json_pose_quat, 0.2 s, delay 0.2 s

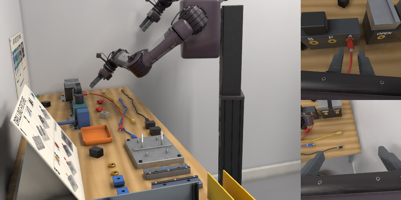R 385 -372 1229, 67 11 -73, 28 -95 11, 110. L 627 -64 949, 71 15 -68, 21 -98 0, 28. Base. Camera 39 1731 1358, 14 -95 -26, -99 -14 -4
{"right": {"position": [0.385, -0.372, 1.229], "rotation": [0.000, 0.918, 0.153, 0.366], "gripper": 0.110}, "left": {"position": [0.627, -0.064, 0.949], "rotation": [0.041, -0.912, -0.099, -0.396], "gripper": 0.028}, "base": [0.000, 0.000, 0.000]}

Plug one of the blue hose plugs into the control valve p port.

{"right": {"position": [0.386, -0.373, 1.229], "rotation": [0.001, 0.918, 0.153, 0.365]}, "left": {"position": [0.597, -0.064, 0.957], "rotation": [-0.014, -0.912, 0.032, -0.408], "gripper": 0.025}}
